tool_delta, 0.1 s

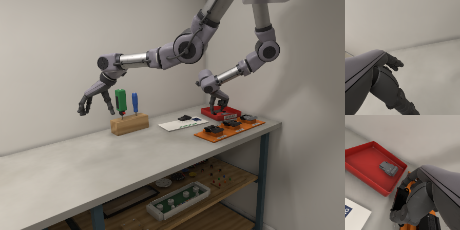R 234 423 1455, -4 100 8, 86 -1 50, 34, tips 17 12 124, 23 77 125, 5 46 62, -12 44 56, -28 40 51. L -309 302 1079, 0 100 0, 98 0 -19, 96, tips 15 12 123, 26 -105 124, 5 -106 125, -16 -106 122, -40 -102 103. Base. Camera 1298, -1 29 96, 100 3 0

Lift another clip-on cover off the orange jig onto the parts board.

R525453502501505500484t502519497i498483496m500500500r500500500l500500500 L500500500 B500500500
